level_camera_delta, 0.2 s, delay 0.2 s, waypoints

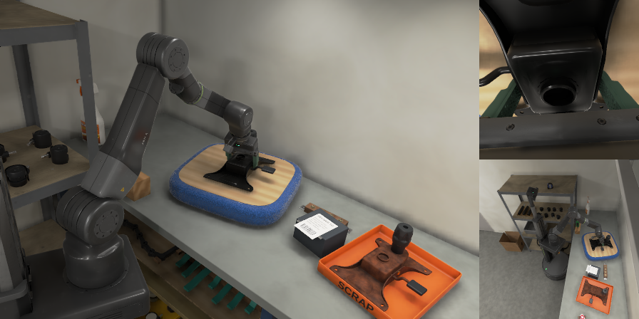R 74 680 1251, 14 94 31, -92 0 40, 94. Base. Camera 1711, 4 47 88, 100 -9 0

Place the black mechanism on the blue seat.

R499505499501501499511 B500501500
